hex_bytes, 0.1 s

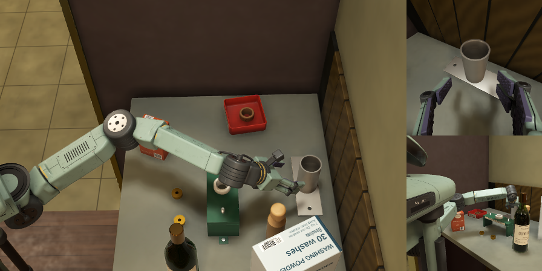R 193 1324 835, 66 67 36, 47 0 -88, 81. Base. Camera 1442, -3 80 60, 100 4 0

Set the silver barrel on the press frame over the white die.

80B80B82A80980F7F7534800800800
